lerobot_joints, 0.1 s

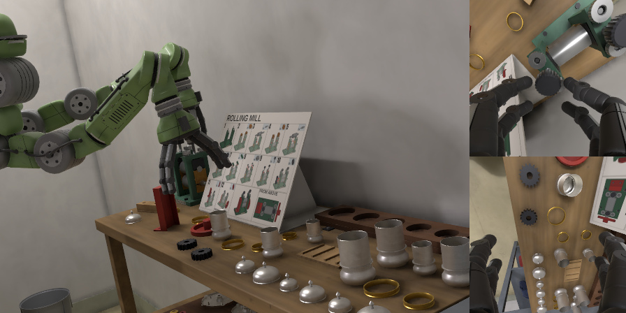R joints 45 -24 93 56 119 149 74, 380 -500 183, 14 -15 -98, 99 1 14, 126, tips 18 -74 147, 18 74 147, -18 74 147, -18 -74 147. L joints -23 38 53 22 54 -137 -54, 623 -40 206, 7 -6 -100, 63 77 0, 39, tips 18 28 147, 18 -28 147, -18 -28 147, -18 28 146. Torso joints 698. Base. Camera -193 -1706 430, 48 86 -16, 84 -51 -17
{"right_j1.pos": 45.3, "right_j2.pos": -24.3, "right_j3.pos": 93.2, "right_j4.pos": 56.2, "right_j5.pos": 118.9, "right_j6.pos": 149.1, "right_j7.pos": 73.6, "right_grip.pos": 100, "right_thumb_x.pos": 18.4, "right_thumb_y.pos": -73.9, "right_thumb_z.pos": 146.7, "right_index_x.pos": 18.4, "right_index_y.pos": 73.7, "right_index_z.pos": 146.7, "right_middle_x.pos": -18.4, "right_middle_y.pos": 73.7, "right_middle_z.pos": 146.7, "right_ring_x.pos": -18.4, "right_ring_y.pos": -73.7, "right_ring_z.pos": 146.7, "left_j1.pos": -22.9, "left_j2.pos": 38.4, "left_j3.pos": 52.7, "left_j4.pos": 22.0, "left_j5.pos": 53.7, "left_j6.pos": -137.3, "left_j7.pos": -53.8, "left_grip.pos": 31, "left_thumb_x.pos": 18.3, "left_thumb_y.pos": 27.6, "left_thumb_z.pos": 146.7, "left_index_x.pos": 18.4, "left_index_y.pos": -27.5, "left_index_z.pos": 146.6, "left_middle_x.pos": -18.4, "left_middle_y.pos": -27.8, "left_middle_z.pos": 146.7, "left_ring_x.pos": -18.4, "left_ring_y.pos": 27.5, "left_ring_z.pos": 146.3, "t1.pos": 697.9, "forward.pos": 0.0, "left.pos": 0.0, "turn_left.pos": 0.0}

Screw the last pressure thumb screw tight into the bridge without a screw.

{"right_j1.pos": 45.3, "right_j2.pos": -24.3, "right_j3.pos": 93.2, "right_j4.pos": 56.3, "right_j5.pos": 118.9, "right_j6.pos": 149.1, "right_j7.pos": 73.6, "right_grip.pos": 100, "right_thumb_x.pos": 18.4, "right_thumb_y.pos": -73.8, "right_thumb_z.pos": 146.7, "right_index_x.pos": 18.4, "right_index_y.pos": 73.6, "right_index_z.pos": 146.7, "right_middle_x.pos": -18.4, "right_middle_y.pos": 73.6, "right_middle_z.pos": 146.7, "right_ring_x.pos": -18.4, "right_ring_y.pos": -73.6, "right_ring_z.pos": 146.7, "left_j1.pos": -23.4, "left_j2.pos": 37.9, "left_j3.pos": 56.5, "left_j4.pos": 16.8, "left_j5.pos": 47.6, "left_j6.pos": -133.3, "left_j7.pos": -29.2, "left_grip.pos": 31, "left_thumb_x.pos": 18.3, "left_thumb_y.pos": 27.5, "left_thumb_z.pos": 146.8, "left_index_x.pos": 18.4, "left_index_y.pos": -27.5, "left_index_z.pos": 147.2, "left_middle_x.pos": -18.4, "left_middle_y.pos": -27.1, "left_middle_z.pos": 146.9, "left_ring_x.pos": -18.4, "left_ring_y.pos": 27.1, "left_ring_z.pos": 146.4, "t1.pos": 698.0, "forward.pos": 0.0, "left.pos": 0.0, "turn_left.pos": 0.0}
